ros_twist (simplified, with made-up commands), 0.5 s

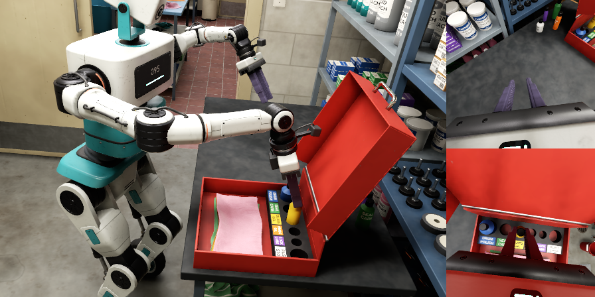R 657 -93 112, 32 13 -94, 38 -93 0, 21. L 407 375 181, 58 -8 -81, -14 -99 0, 32. Base. Camera 766 -1006 780, -30 81 -51, 91 39 9

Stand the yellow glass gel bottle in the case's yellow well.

right_twist: {linear: {x: 0.000, y: 0.000, z: -0.037}, angular: {x: 0.00, y: 0.00, z: 0.00}}
right_gripper: {position: 0.015}
left_twist: {linear: {x: 0.000, y: 0.000, z: 0.000}, angular: {x: 0.00, y: 0.00, z: 0.00}}
left_gripper: {position: 0.032}
cmd_vel: {linear: {x: 0.000, y: 0.000}, angular: {z: 0.000}}
